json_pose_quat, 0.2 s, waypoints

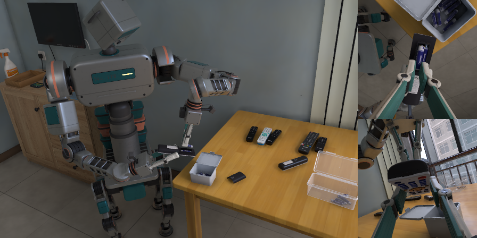R 534 197 136, 18 92 35, 98 -16 -8, 44. L 542 249 183, -12 -24 -96, 98 -17 -8, 9. Camera 1722 -11 923, -87 18 -46, 24 97 -8
{"right": {"position": [0.534, 0.197, 0.136], "rotation": [0.548, -0.455, -0.343, -0.612], "gripper": 0.044}, "left": {"position": [0.542, 0.249, 0.183], "rotation": [0.055, 0.755, 0.642, -0.124], "gripper": 0.009}}

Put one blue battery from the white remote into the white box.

{"right": {"gripper": 0.034}, "left": {"position": [0.543, 0.252, 0.195], "rotation": [0.053, 0.755, 0.642, -0.124], "gripper": 0.000}}
